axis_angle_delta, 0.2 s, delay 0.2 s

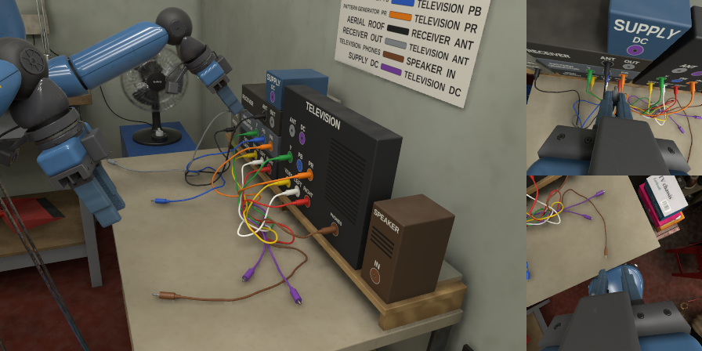R 257 -139 980, 41 -11 -91, -26 -96 0, 27. L 568 209 1013, 60 -3 -80, -6 -100 0, 11. Base. Camera 236 -730 1308, 36 83 -43, 92 -38 5

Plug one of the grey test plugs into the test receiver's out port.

right position: 0.1 0.0 0.0
left position: 2.3 0.0 -0.3; rotation: 0.00 0.00 1.00 2.7; gripper: 0.0
base: 0.0 0.0 0.0
